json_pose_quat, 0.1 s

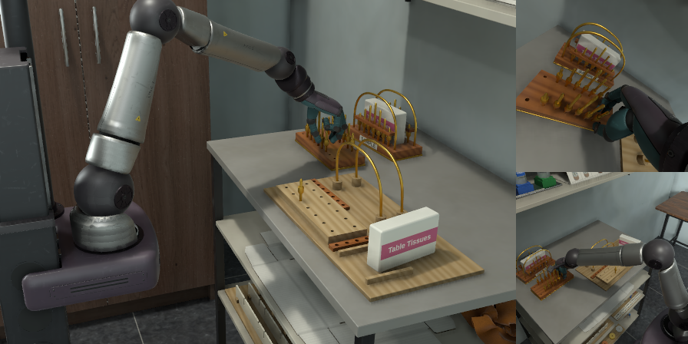R 631 203 64, 6 1 -100, 98 -17 6, 20, tips 16 29 124, 24 64 125, 6 64 126, -10 40 65, -22 40 58. Base. Camera -50 -1225 668, 30 86 -41, 94 -33 0
{"arm": {"position": [0.631, 0.203, 0.064], "rotation": [0.014, 0.766, 0.642, 0.026], "gripper": 0.020, "thumb": [0.016, 0.029, 0.124], "index": [0.024, 0.064, 0.125], "middle": [0.006, 0.064, 0.126], "ring": [-0.010, 0.040, 0.065], "little": [-0.022, 0.040, 0.058]}, "base": [0.000, 0.000, 0.000]}

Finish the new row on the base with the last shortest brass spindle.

{"arm": {"position": [0.629, 0.200, 0.108], "rotation": [0.014, 0.763, 0.646, 0.025], "ring": [-0.010, 0.040, 0.066], "little": [-0.021, 0.040, 0.059]}}
